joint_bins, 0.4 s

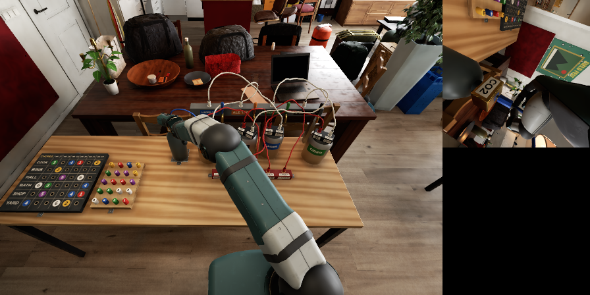R joints -32 64 65 -22 -77, 787 411 306, 92 -12 -37, 13 99 -1, 1, tips 17 33 107, 19 56 108, 7 44 74. Torso joints 801. Base. Camera 18 172 949, 65 -1 -76, -1 -100 0

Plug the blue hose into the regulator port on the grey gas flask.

128 128 128 128 128 2 128 128 128 129 123 127 128 128 128 128 128 128 128
